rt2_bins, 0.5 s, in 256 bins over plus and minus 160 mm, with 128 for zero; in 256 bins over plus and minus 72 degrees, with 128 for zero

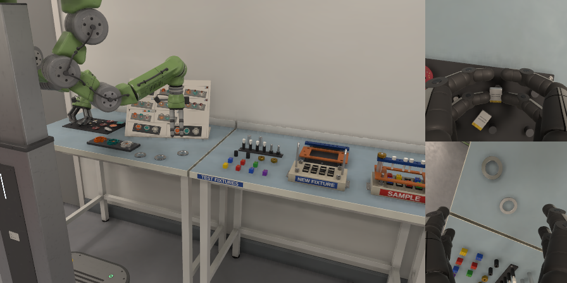R 372 -367 135, 0 0 -100, 89 46 0, 126, tips 18 -74 147, 18 74 147, -18 74 147, -18 -74 147. L 504 298 19, -40 1 -92, -10 99 6, 7, tips 19 13 130, 18 -11 131, -18 -15 131, -18 15 131. Base. Camera -878 -1041 612, 87 35 -36, 38 -92 1

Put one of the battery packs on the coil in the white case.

0 128 128 128 128 128 128 0 128 128 128 128 128 128 128 128 128 128 128 128 128 128 128 128 128 128 255 128 123 128 128 132 128 128 129 127 128 128 128 128 128 128
